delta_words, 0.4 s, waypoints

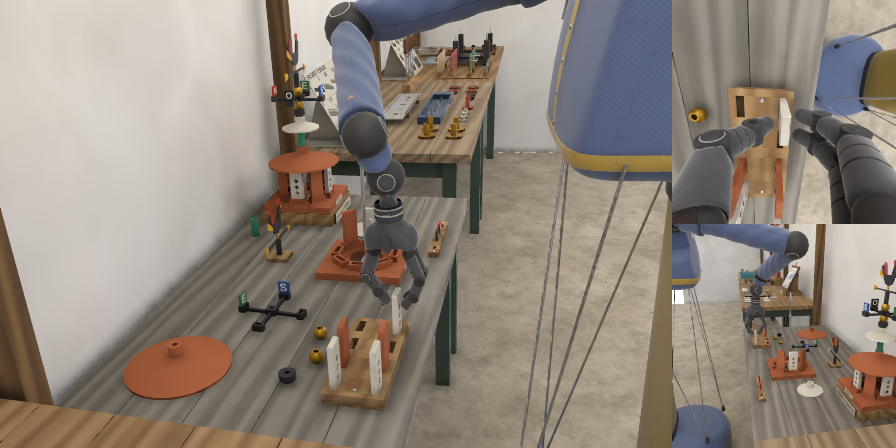R 84 678 1241, 5 100 -1, 96 -5 -26, 24, tips 0 -24 177, 15 23 178, -15 23 178. Base. Camera 784, -2 38 93, 100 6 0

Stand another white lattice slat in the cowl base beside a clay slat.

R right 0 tipaway 0 close 10t500506500i500495500m500495500 B500500499
